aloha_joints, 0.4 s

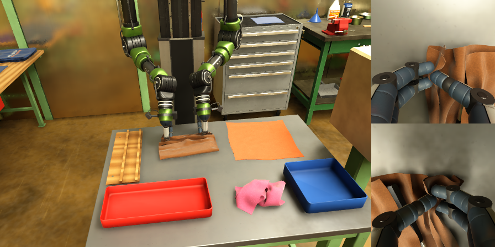R joints -30 -6 89 -22 -52 -142, 430 -52 866, -5 0 -100, -100 -1 5, 0, tips 0 -4 141, 12 6 144, -12 8 144. L joints -27 -14 96 -26 -54 -134, 392 102 866, -5 -1 -100, 99 16 -5, 0, tips 0 5 141, 12 -7 144, -12 -7 144. Torso joints 806. Base. Camera 1395 76 1560, -84 -4 -54, -3 100 -4
[-0.468, -0.239, 1.682, -0.452, -0.942, -2.340, 0.00, 0.000, 0.005, 0.141, 0.012, -0.007, 0.144, -0.012, -0.007, 0.144, -0.528, -0.100, 1.553, -0.390, -0.912, -2.472, 0.00, 0.000, -0.004, 0.141, 0.012, 0.006, 0.144, -0.012, 0.008, 0.144, 0.806, 0.000, 0.000, 0.000]

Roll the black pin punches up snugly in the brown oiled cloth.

[-0.459, -0.241, 1.733, -0.433, -0.983, -2.376, 0.00, 0.000, -0.010, 0.132, 0.012, 0.005, 0.138, -0.012, 0.006, 0.138, -0.525, -0.106, 1.607, -0.367, -0.951, -2.513, 0.00, 0.000, 0.011, 0.133, 0.012, -0.007, 0.138, -0.012, -0.007, 0.137, 0.806, 0.000, 0.000, 0.000]
